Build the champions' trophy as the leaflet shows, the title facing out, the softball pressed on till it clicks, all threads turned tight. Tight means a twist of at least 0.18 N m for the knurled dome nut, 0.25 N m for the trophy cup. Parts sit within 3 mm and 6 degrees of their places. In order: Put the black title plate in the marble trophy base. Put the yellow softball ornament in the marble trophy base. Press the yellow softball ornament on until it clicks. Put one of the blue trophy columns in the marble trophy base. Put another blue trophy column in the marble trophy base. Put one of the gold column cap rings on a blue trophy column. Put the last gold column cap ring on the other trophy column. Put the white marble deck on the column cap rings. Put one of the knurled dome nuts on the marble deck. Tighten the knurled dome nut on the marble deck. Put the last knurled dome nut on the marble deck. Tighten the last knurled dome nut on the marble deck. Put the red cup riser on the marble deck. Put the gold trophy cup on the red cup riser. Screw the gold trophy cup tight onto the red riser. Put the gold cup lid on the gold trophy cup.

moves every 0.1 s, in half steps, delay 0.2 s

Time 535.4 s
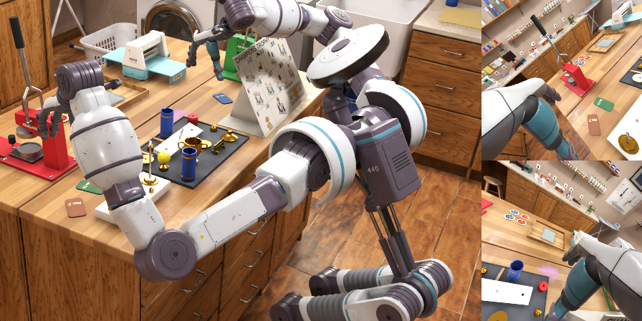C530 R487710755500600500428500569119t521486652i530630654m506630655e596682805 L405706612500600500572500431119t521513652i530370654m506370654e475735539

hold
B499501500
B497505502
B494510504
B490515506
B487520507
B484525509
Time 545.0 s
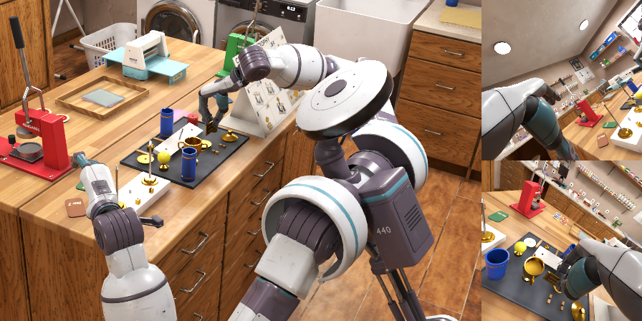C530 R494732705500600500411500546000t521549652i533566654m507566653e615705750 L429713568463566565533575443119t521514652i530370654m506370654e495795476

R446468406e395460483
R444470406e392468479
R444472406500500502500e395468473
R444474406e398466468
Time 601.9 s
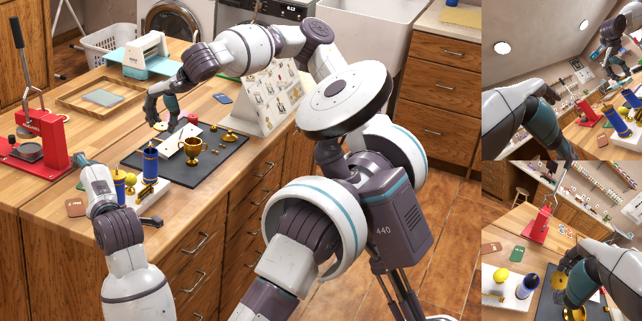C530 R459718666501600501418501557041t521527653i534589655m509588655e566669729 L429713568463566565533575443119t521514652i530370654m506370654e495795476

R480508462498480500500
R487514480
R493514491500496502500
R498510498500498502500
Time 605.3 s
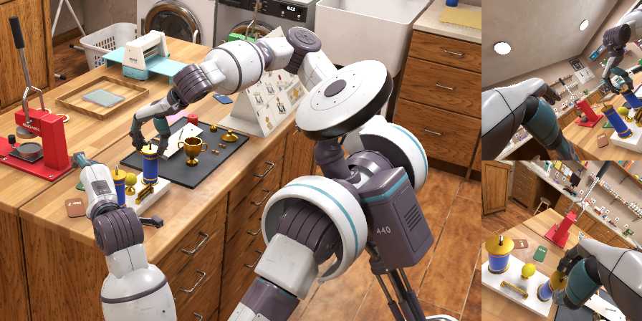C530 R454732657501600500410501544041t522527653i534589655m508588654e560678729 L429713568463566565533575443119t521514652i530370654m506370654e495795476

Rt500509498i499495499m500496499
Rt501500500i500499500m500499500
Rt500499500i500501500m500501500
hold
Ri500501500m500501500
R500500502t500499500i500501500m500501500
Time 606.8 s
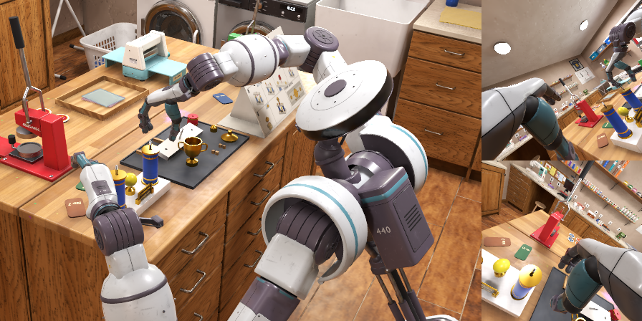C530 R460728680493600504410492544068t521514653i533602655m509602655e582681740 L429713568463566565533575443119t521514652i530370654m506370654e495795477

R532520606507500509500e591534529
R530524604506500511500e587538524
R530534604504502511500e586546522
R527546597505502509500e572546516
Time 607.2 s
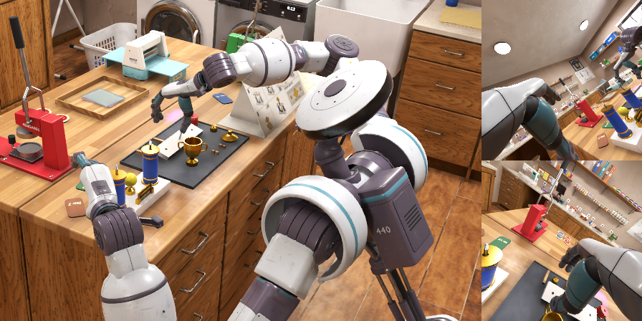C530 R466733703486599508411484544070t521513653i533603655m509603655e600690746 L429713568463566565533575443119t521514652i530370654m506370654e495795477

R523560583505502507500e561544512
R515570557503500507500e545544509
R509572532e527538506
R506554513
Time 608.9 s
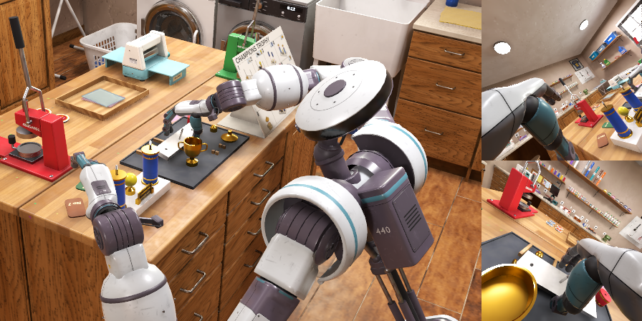C530 R470760726478597511413476544068t521514653i533602655m509602655e613706750 L429713568463566565533575443119t521514652i530370654m506370654e495795476

R500502500t500510500i500489500m500489500
Rt501504499i500498499m500498499
Rt502517497i499493498m499492497
Rt503531493i499487497m499487495
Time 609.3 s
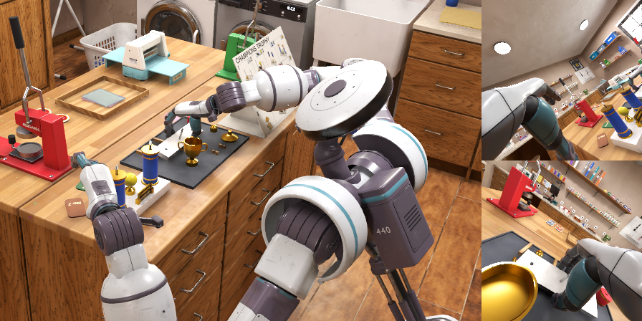C530 R470760726478597512413475544054t521520654i534594655m509594655e614706750 L429713568463566565533575443119t521514652i530370654m506370654e495795476

Rt503534492i499484497m499484495
Rt503535491i499482497m499482495
hold
R500494500
R500470500e500480498
R498438498e502466498
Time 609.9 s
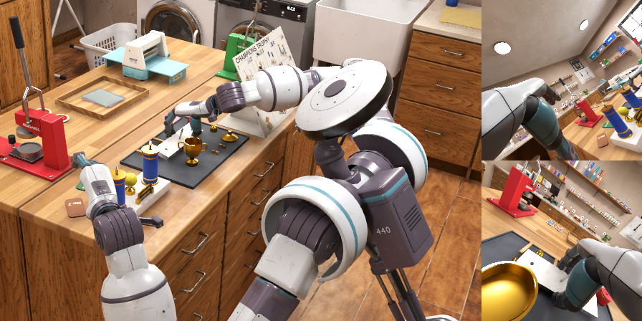C530 R470760726478597511413476544052t521522653i534594654m509594654e614706750 L429713568463566565533575443119t521514652i530370654m506370654e495795476

R497412491e501462496
R497402483e497460495
R494404475498500498500e487456494
R489412466e475458492
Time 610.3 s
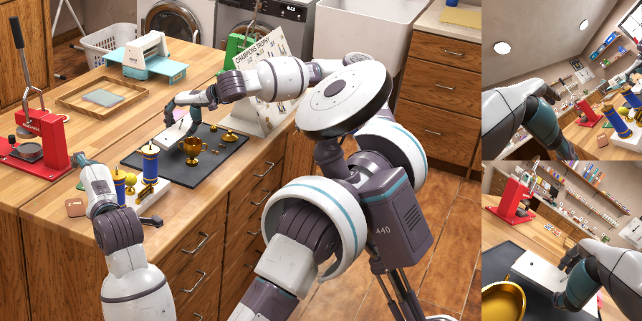C530 R470745724478597511413475543052t521521653i534593654m509593654e613699749 L429713568463566565533575443119t521514652i530370654m506370654e495795476

R485420453499500496500e461458490
R483428443499500496500e454454487
R478434434499500496500e452454486
R477444427497500495500e446456483
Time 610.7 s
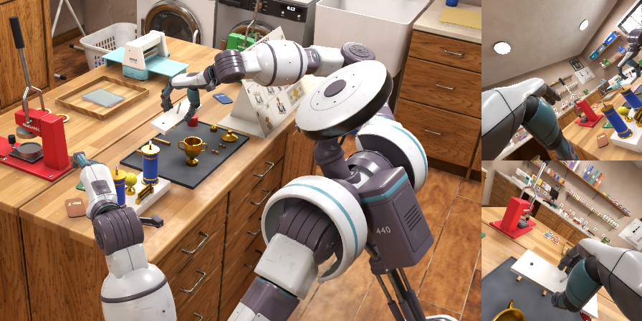C530 R467729715481598510413478544052t521521653i534593654m509593654e606690747 L429713568463566565533575443119t521514652i530370654m506370654e495795476

R476454423497498493500e440458480
R476458421497498493500e435458475
R475466417497500493500e435458473
R475470415497500493500e432462471
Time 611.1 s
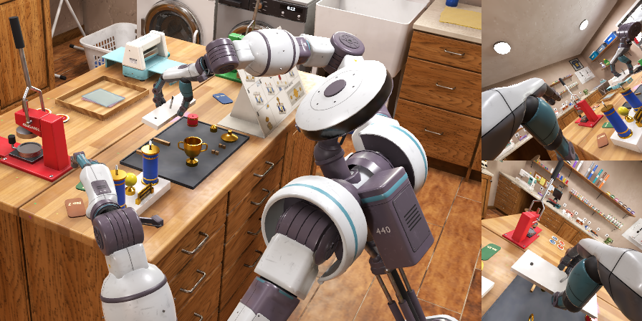C530 R462719699485599508412483544052t521521653i534593654m509593654e594682743 L429713568463566565533575443119t521514652i530370654m506370654e495795476

R473474415497500493500e432464469
R473478415497500493500e432468467
R473482415497500493500e431468463
R473484413497500495500e433470461
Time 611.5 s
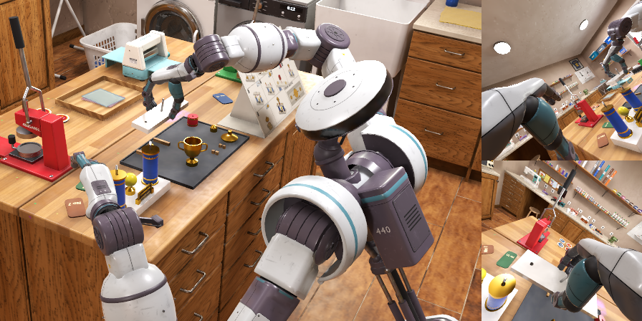C530 R457714681490599506411488544052t521521653i534593654m509593654e579674736 L429713568463566565533575443119t521514652i530370654m506370654e495795476

R473484413497500495500e434470457
R475486413497498493500e434474455
R473488415497498493500e435476453
R473492413497500493500e435478451
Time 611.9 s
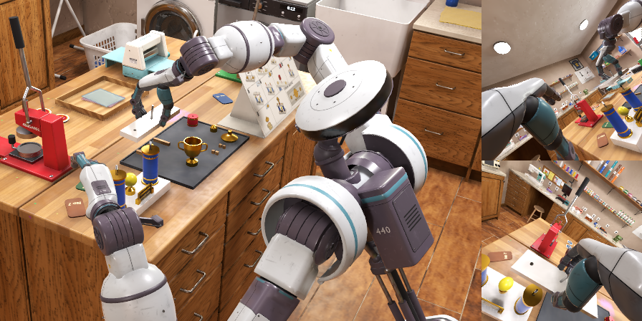C530 R452712663495600503410494544052t521521653i534593654m509593654e565668727 L429713568463566565533575443119t521514652i530370654m506370654e495795476

R475500415497500493500e435484449
R476508419e442490454
R480518436498500498500e451500464
R487526455498500498500e464504474
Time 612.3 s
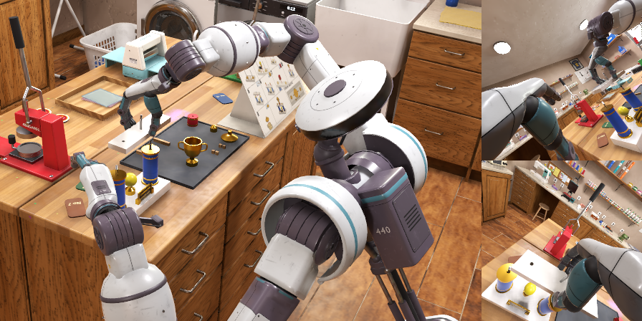C530 R447713645499600502410498544052t521521653i534593654m509593654e551665717 L429713568463566565533575443119t521514652i530370654m506370654e495795476

R493528479498500498500e480508489
R499522494e492508499
R502510500e500504502
hold
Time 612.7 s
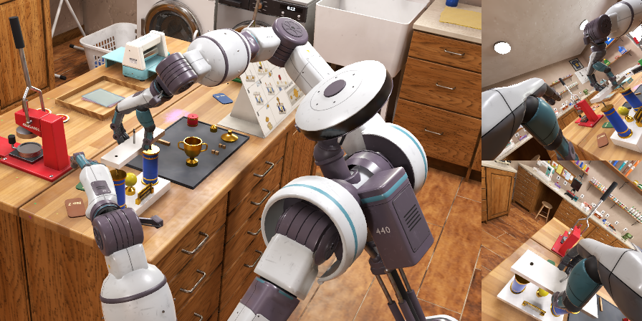C530 R445719639501600501410500544052t521522653i534594654m509594654e546666714 L429713568463566565533575443119t521514652i530370654m506370654e495795476

hold
hold
hold
R500496500
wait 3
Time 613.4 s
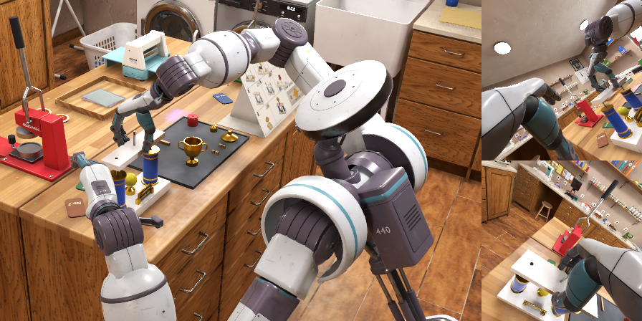C530 R445719639501600501410500544052t521522653i534594654m509594654e546667714 L429713568463566565533575443119t521514652i530370654m506370654e495795476

R500500500498500500500
R500506500
R500506502498500500500
R500504500
R500502500
R500502498
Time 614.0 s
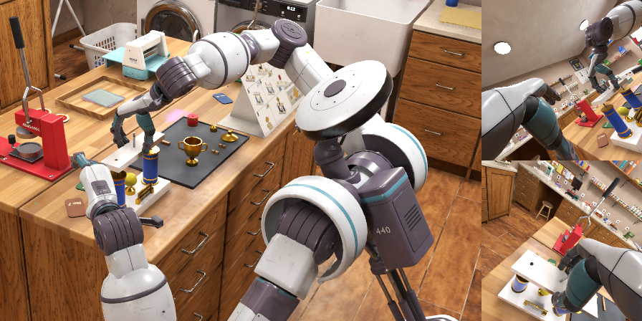C530 R444721639501600500410501544052t521522653i534594654m509594654e546668714 L429713568463566565533575443119t521514652i530370654m506370654e495795476

R500504498t502536491m500483495
R502506500
R502508500
R502508500
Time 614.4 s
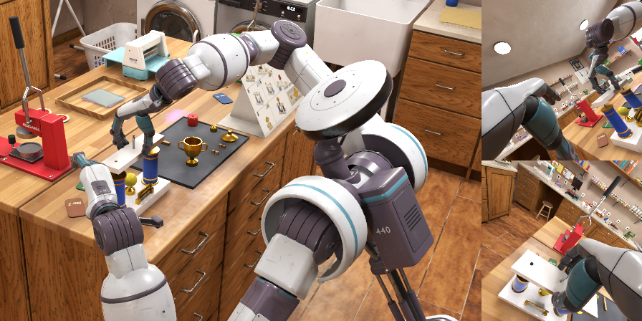C530 R444722639501600500410501544052t521522653i534593654m509594654e546669715 L429713568463566565533575443119t521514652i530370654m506370654e495795476

R500508498
R500508500
R500508500
R502508500
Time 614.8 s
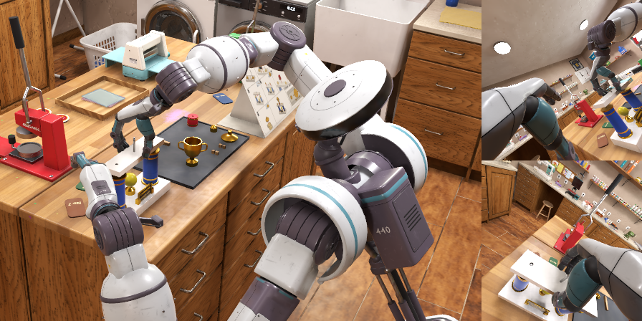C530 R444725639501600499410501544052t521522653i534593654m510594654e545670715 L429713568463566565533575443119t521514652i530370654m506370654e495795476

R502508500
R500508500
R500506500
R500504500e500500500
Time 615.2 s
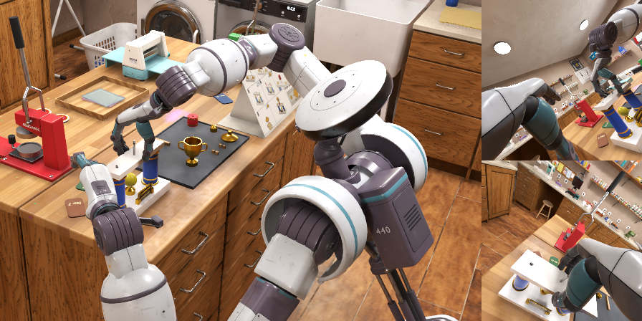C530 R445727639501600499410501544052t521522653i534593654m510594654e545672715 L429713568463566565533575443119t521514652i530370654m506370654e495795476

Re504494501
hold
R500496500
hold
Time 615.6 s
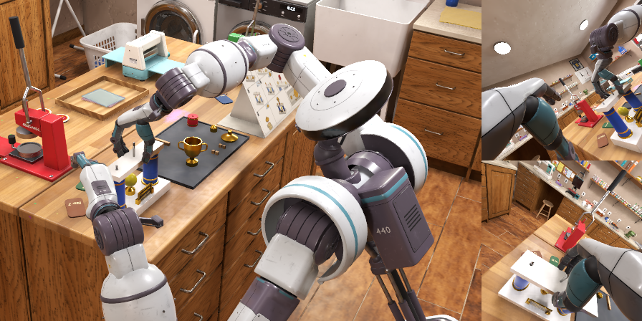C530 R444728639501600500410501544052t521522653i534593654m510594654e545671715 L429713568463566565533575443119t521514652i530370654m506370654e495795476

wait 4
R500500498500498500500t502522496i499489498m500489497
Rt500504500i500498500m500498500
Rt500499500i500501500m500501500
hold
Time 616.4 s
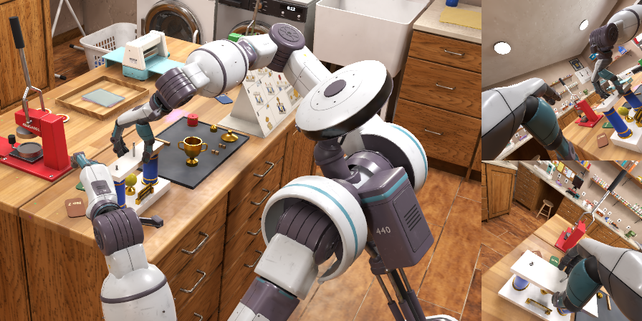C530 R444728639501600500410501543052t521521653i534594654m510594654e545671715 L429713568463566565533575443119t521514652i530370654m506370654e495795476

Ri500501500m500501500
R502498500t500499500i500501500
R503480505t500496500i500504500m500504500
R506460513t501506500i499497500m499497500
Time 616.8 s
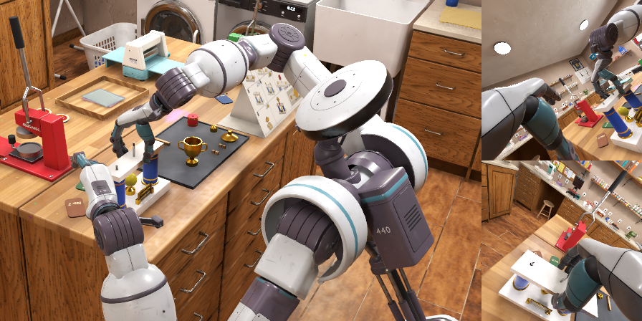C530 R445728639501600500410501543057t521519653i534596655m510596655e545671715 L429713568463566565533575443119t521514652i530370654m506370654e495795476

R517458535t502521497i499490499m499490498
R529470559t503534493i499483497m499483496
R539484583t500497500i501500500m500500501e569506551
R545496598t499489503i501503501m500503502e582514560
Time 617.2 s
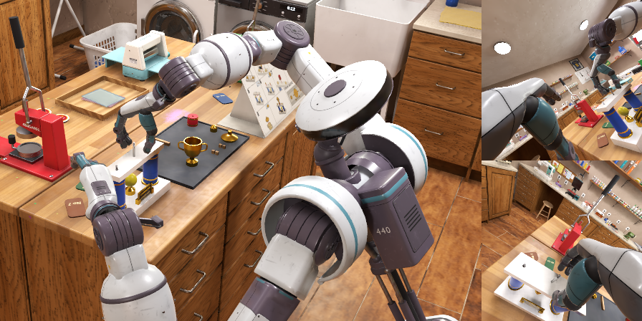C530 R448721646501600500410501543029t523538651i533587653m509587653e551670720 L429713567463566565533575443119t521514652i530370654m506370654e495795476

R548506603t498489504i500501502m500501502e586522560
R549510601t500504500i499497500m500496499e586528556
R547514601t502522495i499489498m500489497e585528550
R547520601t500501500i500498500m500498500e586536548
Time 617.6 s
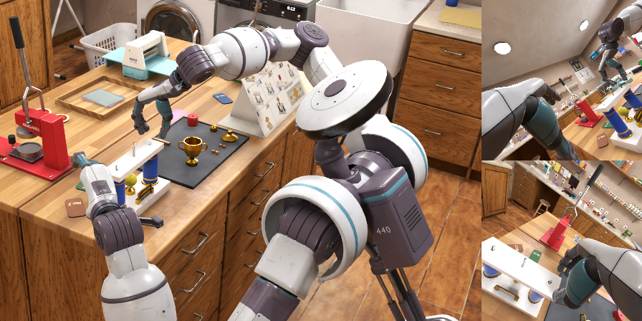C530 R458721667500600499410501543037t521530653i533587655m509587654e569674732 L429713568463566565533575443119t521514652i530370654m506370654e495795477

R547520601t500504500i500497500m500498500e586532542
R549524599t499489502i501503501m500503502e587536538
R547520599e588532532
R547524601e587536528
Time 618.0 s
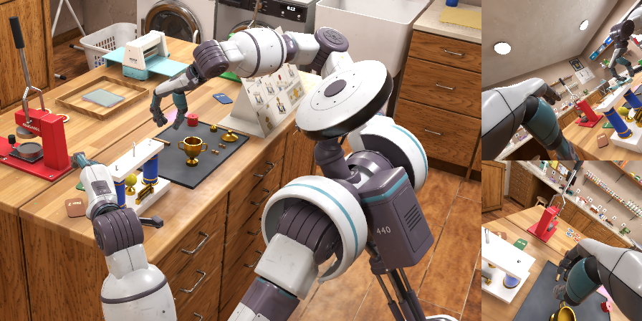C530 R467725688500600499410501543026t522537652i533583654m509583654e587681741 L429713568463566565533575443119t521514652i530370654m506370654e495795477

R547522601i500501500e585536524
R547522601e584534519
R547522599e579534515
R549522599e577532510
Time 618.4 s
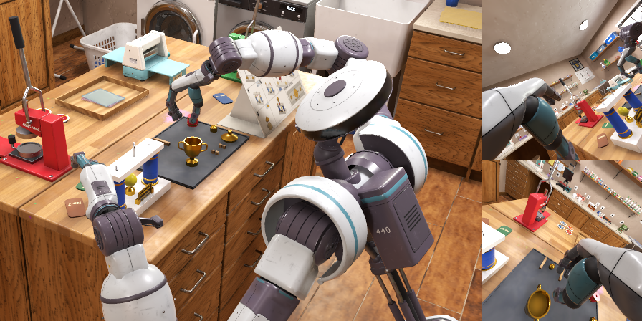C530 R477730709501600499410501543034t522531653i534585655m509585655e606689747 L429713568463566565533575443119t521514652i530370654m506370654e495795477

R547524601e576534508
R547522601e574528504
R547526599e571526501
R547528597
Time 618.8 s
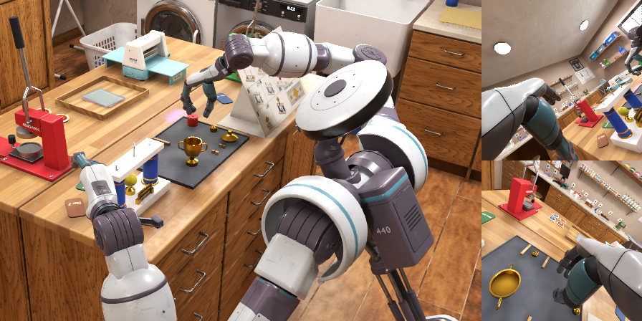C530 R487735730500600499410501543034t522531653i534585655m509585655e622696748 L429713568463566565533575443119t521514652i530370654m506370654e495795476

R544538592
R539552583
R529562561502500500500
R518564539e525522498
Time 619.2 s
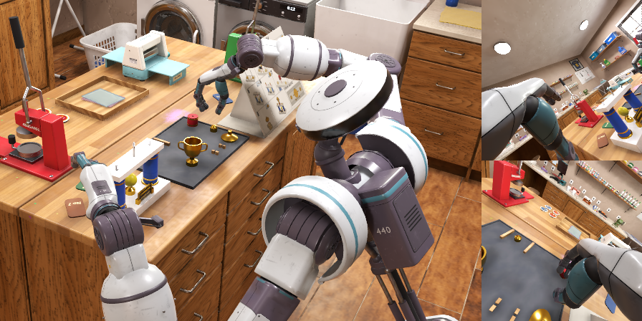C530 R496743750501600499410501543034t522531653i534585654m509585655e634702748 L429713568463566565533575443119t521514652i530370654m506370654e495795476

R508552515e514510498
R501532504
R500514498
R500506500
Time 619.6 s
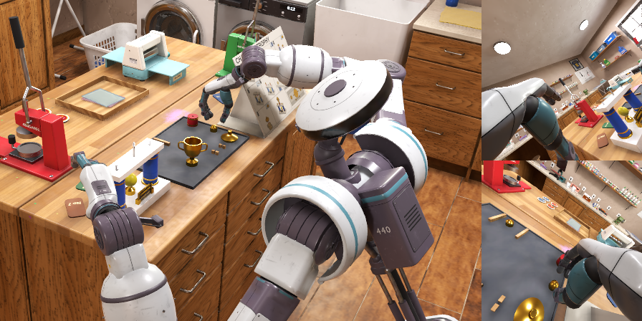C530 R498753755500600500410500543034t522531653i534585654m509585655e637706748 L429713568463566565533575443119t521514652i530370654m506370654e495795476

hold
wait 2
R500512500
R498526502
R498532502
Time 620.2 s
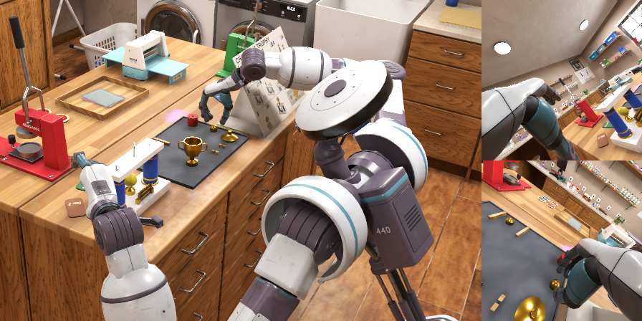C530 R498754755500600500410500543034t522531653i534585654m509585655e637706748 L429713568463566565533575443119t521514652i530370654m506370654e495795476

R500530502
R500524500
R500520500t500501500i500499500m500498500
R500512500t500504500i500495500m500494500
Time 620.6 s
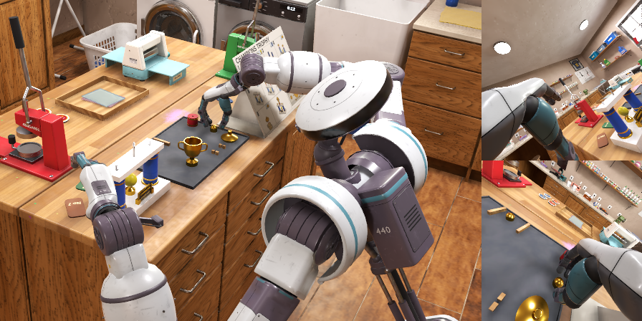C530 R498761755500600500410500543034t522531653i534585654m509585655e637708748 L429713568463566565533575443119t521514652i530370654m506370654e495795476

hold
Rt500504500i500495500m500494500
Rt500504500i500495500m500494500
Ri500495500m500494500
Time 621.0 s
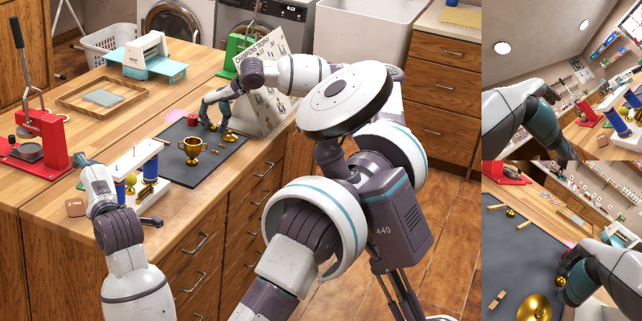C530 R498762755500600500410500543027t522533653i534581655m509579655e637709748 L429713568463566565533575443119t521514652i530370654m506370654e495795476

Rt500504500i500495500m500494500
R500504500t500505500i500495500m500494500
Rt499500500i500494500m500499499
Rt500507498i499497499m500497498
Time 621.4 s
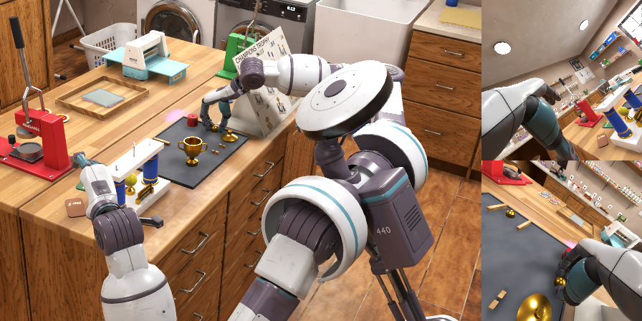C530 R498762755500600500410500543019t522535653i534576655m509573655e637709748 L429713568463566565533575443119t521514652i530370654m506370654e495795476

Rt501514496i499495498m500494497
R500500500t502521494i498493497m499491496
R500472498500498500500t502519495
R497440493t502519495i498490497m499490496
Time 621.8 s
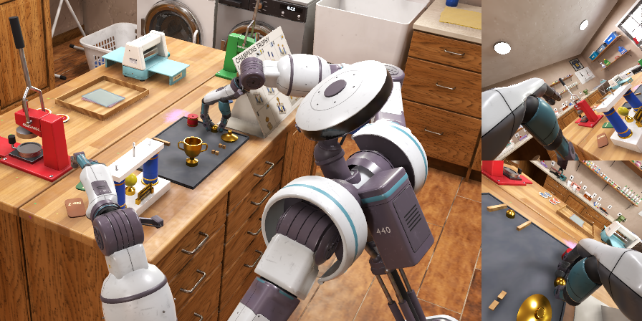C530 R498762755500600500410500543016t521537653i534574655m509572655e637709748 L429713568463566565533575443119t521514652i530370654m506370654e495795476

R488416476500494500500t502518495e486468500 Le500500500
R477412454500490500500e476462500
R468422434500484500500
R462438423500482500500
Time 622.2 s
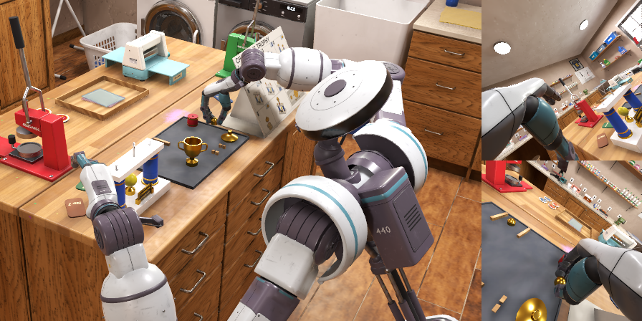C530 R497750752500600500408500540014t522538653i534574655m508571655e635703748 L429713568463566565533575443119t521514652i530370654m506370654e495795476

R457454414500480498500
R456464408500478498500e445472501
R454468406498478500500e445470499
R454466406498478502500t500518495
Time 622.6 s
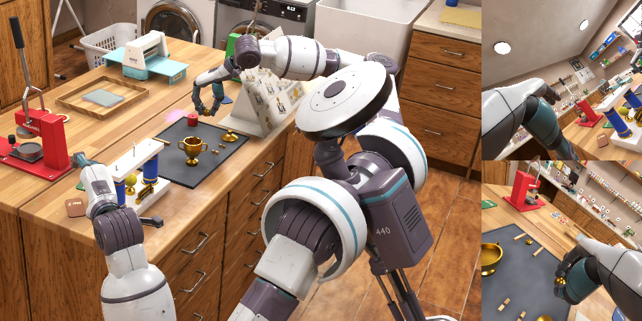C530 R489737735500600500404500527014t523538653i534574655m508571655e624698749 L429713568463566565533575443119t521514652i530370654m506370654e495795476

R456470406498478500500
R456470406500478500500
R454470408500478500500e433472491
R454468406498478500500e433472489
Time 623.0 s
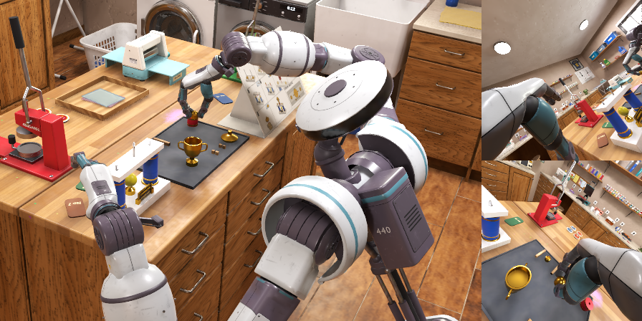C530 R479731715500600500401500511014t522538653i534574655m508571655e611694748 L429713568463566565533575443119t521514652i530370654m506370654e495795476

R454468406498478500500e429474487
R454470406500478502500e430478485
R454468406500478502500e428474480
R456470406500478500500e425478478
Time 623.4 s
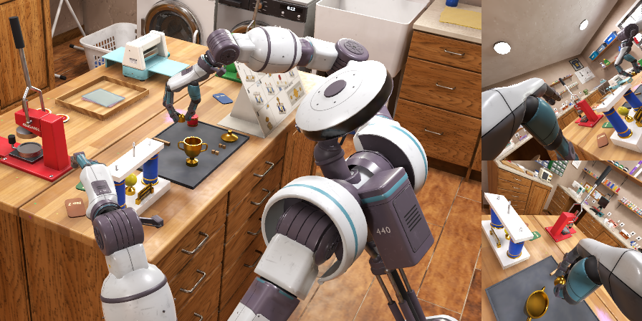C530 R470724695501600500400501495014t522538653i534574655m508571655e596688745 L429713568463566565533575443119t521514652i530370654m506370654e495795476

R456468406498478500500t499517495i498490496m500491496e423476474
R456470406498478500500
R454470406500478502500
R454470406500478502500e423480463
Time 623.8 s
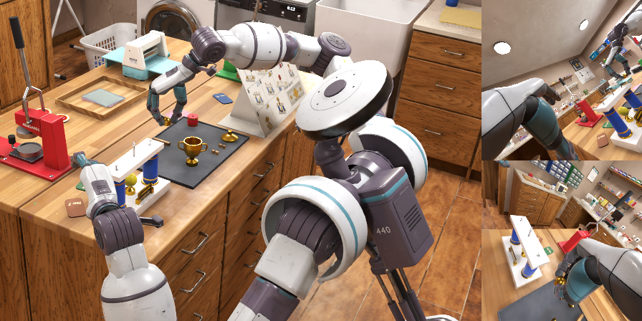C530 R461718675501600500402501479014t522538653i534574655m508571655e580683739 L429713568463566565533575443119t521514652i530370654m506370654e495795476

R454472406500478500500e423478459
R454472406500478500500e422486457
R455476404498478502500e422492455
R454482406498478502500e423494451
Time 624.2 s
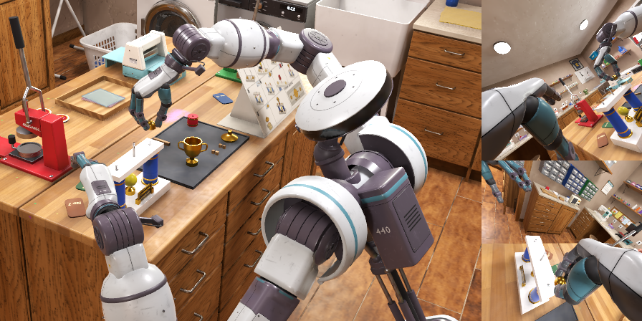C530 R451711655501600501407501463014t522538653i534574654m509571655e563679731 L429713568463566565533575443119t521514652i530370654m506370654e495795476

R454488406500478500500e423494447
R457498404500478500500e426498446
R461512415500480502500e433508451
R466528432500484502500e447518463
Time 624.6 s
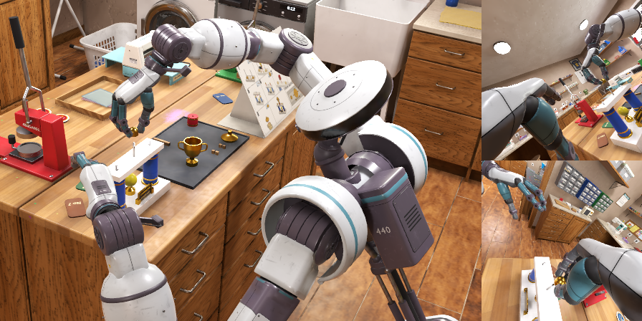C530 R442708635501600500414501449014t522538653i534574654m509571655e546677719 L429713568463566565533575443119t521514652i530370654m506370654e495795476

R477544454498488502500e463524478
R488552474
R497546491500498500500
R500528498
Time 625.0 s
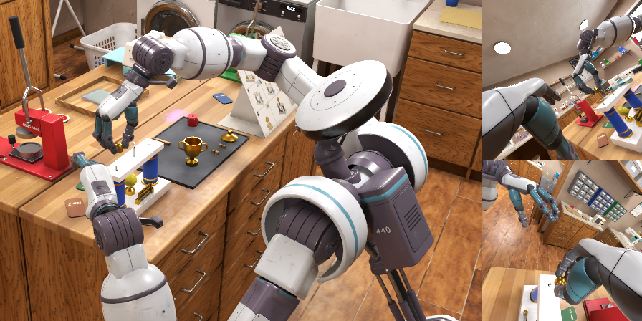C530 R435715621501600500420501439014t522538653i534574654m509571655e537682714 L429713568463566565533575443119t521514652i530370654m506370654e495795476

R500512500
R500504500
hold
hold
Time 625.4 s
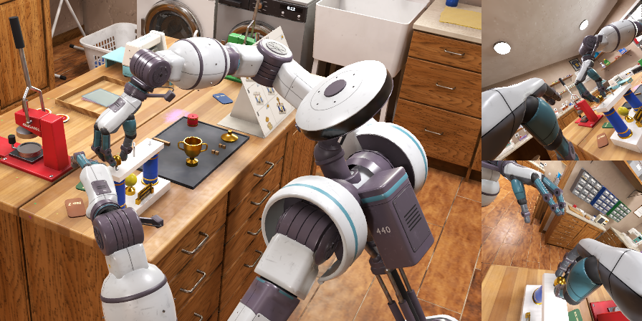C530 R435720621501600500421501439014t522538653i534574654m509571655e537684714 L429713568463566565533575443119t521514652i530370654m506370654e495795476

hold
R500502498
R502506498
R502508498
R500506498
R500506500
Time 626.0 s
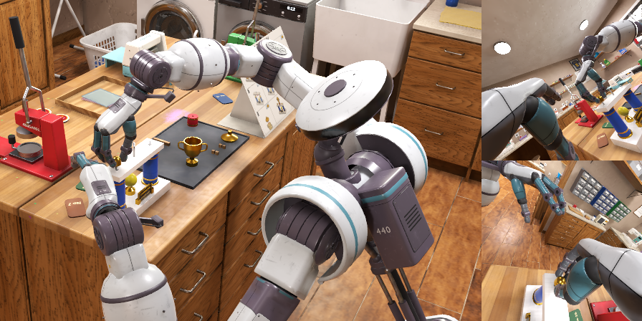C530 R435721620501600500421501439014t522538653i534574654m509571655e537684714 L429713568463566565533575443119t521514652i530370654m506370654e495795476

R500506500
R500506500
R500510500
R500510500t499518494
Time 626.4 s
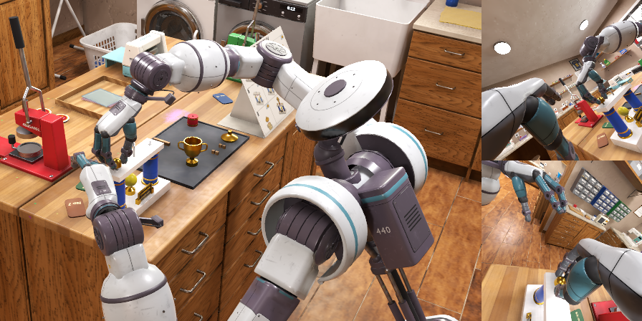C530 R435722620500600500421501439014t522538653i534574654m509571655e537685714 L429713568463566565533575443119t521514652i530370654m506370654e495795476

R500508500
hold
R502504498
hold
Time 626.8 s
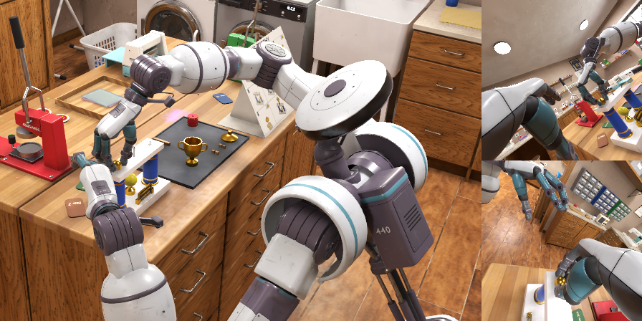C530 R435724620500600500421500439014t521538653i533573654m509571654e537686715 L429713568463566565533575443119t521514652i530370654m506370654e495795476

R500502500500500500500
hold
R500502500500516500500t501528491i498487496m499488495
R500502500500548500500t502533488i498484495m499485493e515446492
R500502500500572500500t502534487i497485494
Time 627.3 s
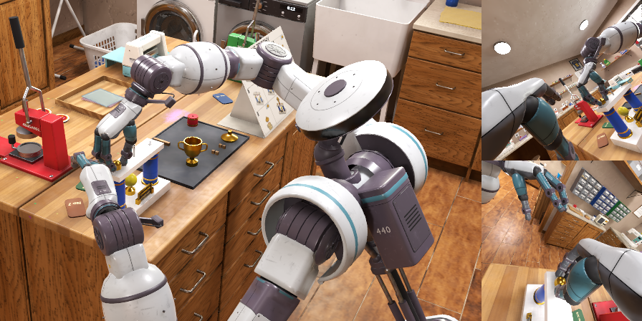C530 R435724620500600500420500440014t521538653i533573654m508571654e537685715 L429713568463566565533575443119t521514652i530370654m506370654e495795476

R500502500500582500500i497485494e500448476
R500502500500584500500m500484492e476494474
R500502500500590500500
R500502500500596500500
